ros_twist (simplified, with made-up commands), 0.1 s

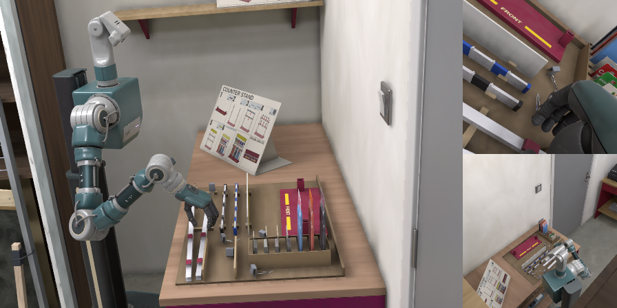R 455 -269 76, 0 4 -100, 97 25 1, 29, tips 15 25 124, 21 69 125, 4 69 125, -12 70 122, -28 72 109. Base. Camera 1059 -1730 903, -30 88 -36, 95 29 -8

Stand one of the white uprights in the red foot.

twist: {linear: {x: 0.016, y: -0.001, z: -0.082}, angular: {x: -0.06, y: -0.10, z: 0.00}}
gripper: {position: 0.030}
thumb: {thumb_x: 0.000, thumb_y: 0.000, thumb_z: 0.000}
index: {index_x: 0.000, index_y: 0.000, index_z: 0.000}
middle: {middle_x: 0.000, middle_y: 0.000, middle_z: 0.000}
ring: {ring_x: 0.000, ring_y: 0.000, ring_z: 0.000}
little: {little_x: 0.000, little_y: 0.000, little_z: 0.000}
cmd_vel: {linear: {x: 0.000, y: 0.000}, angular: {z: 0.00}}
